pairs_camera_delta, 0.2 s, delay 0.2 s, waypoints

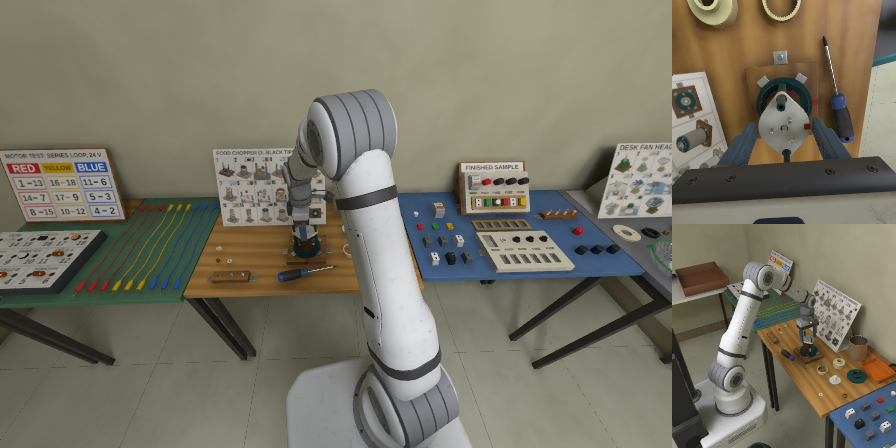R -106 18 818, 0 70 71, 3 71 -70, 68. Base. Camera 710, 0 -71 -71

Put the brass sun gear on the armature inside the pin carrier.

position x=-19 y=-29 z=-33 rotation rx=+0.0 ry=+0.1 rz=+0.0 grip=-1 | base forward=+0 left=+0 turn_left=+0.0
